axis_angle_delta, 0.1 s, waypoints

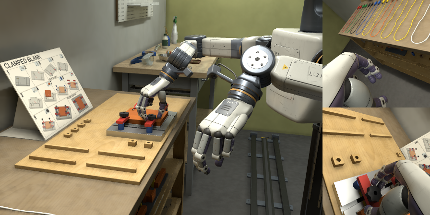R 525 -165 84, 3 1 -100, 97 25 3, 39, tips 15 19 125, 24 74 125, 6 74 125, -10 40 66, -22 39 59. L 505 412 167, 4 0 -100, -85 -53 -4, 32, tips 15 -23 124, 23 -70 126, 6 -70 125, -10 -40 66, -22 -39 59. Base. Camera 752 1081 494, -20 -94 -29, -98 20 3

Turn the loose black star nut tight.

right position: 0.1 0.1 0.2; rotation: -0.01 -0.01 -1.00 29.1; gripper: 4.0; thumb: 0.0 0.0 0.0; index: 0.0 0.0 0.0; middle: 0.0 0.1 0.0; ring: 0.0 0.0 -0.1; little: 0.0 0.0 0.0
left position: 0.0 0.1 -0.1; rotation: 0.50 0.76 -0.42 0.3; gripper: 3.1; thumb: 0.0 0.0 0.0; index: 0.0 0.0 -0.1; middle: 0.0 0.0 0.0; ring: 0.0 0.0 0.0; little: 0.0 0.0 -0.1
base: 0.0 0.0 0.0
